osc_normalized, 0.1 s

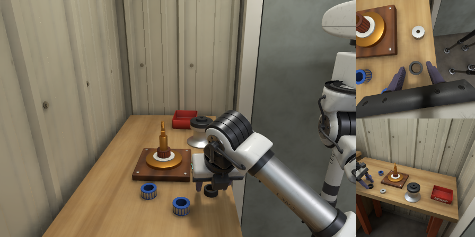R 583 44 877, 2 -50 -86, -100 -3 0, 54. Camera 679 551 1249, -3 -93 -35, -100 3 -1

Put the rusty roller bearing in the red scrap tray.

[0.016, -0.018, 0.128, 0.000, 0.000, 0.000, 0.01]
